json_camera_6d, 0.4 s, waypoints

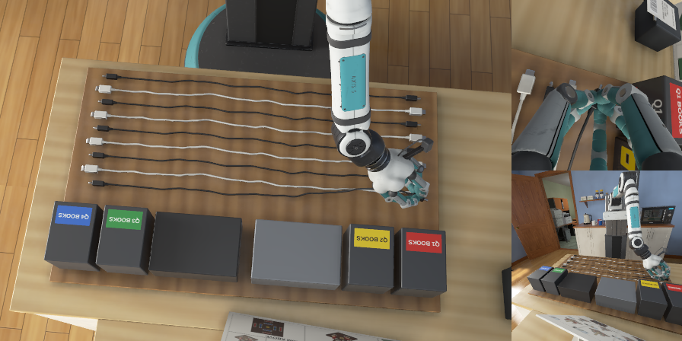R 357 53 1379, 66 49 57, -57 82 -5, 6, tips 0 -9 143, 9 -3 143, 5 7 142, -4 14 145, -11 -8 145. Base. Camera 1412, 0 -31 -95
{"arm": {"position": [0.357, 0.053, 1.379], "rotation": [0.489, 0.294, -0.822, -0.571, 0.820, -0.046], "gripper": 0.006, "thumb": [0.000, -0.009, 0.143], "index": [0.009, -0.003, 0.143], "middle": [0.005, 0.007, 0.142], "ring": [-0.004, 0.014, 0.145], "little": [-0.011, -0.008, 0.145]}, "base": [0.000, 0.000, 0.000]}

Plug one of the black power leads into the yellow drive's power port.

{"arm": {"position": [0.344, 0.020, 1.348], "rotation": [0.209, 0.440, -0.873, -0.857, 0.513, 0.054], "gripper": 0.000, "thumb": [0.000, -0.001, 0.138], "index": [-0.003, 0.001, 0.135], "middle": [-0.002, -0.003, 0.134], "ring": [0.003, -0.003, 0.134], "little": [0.004, 0.002, 0.134]}, "base": [0.000, 0.000, 0.000]}
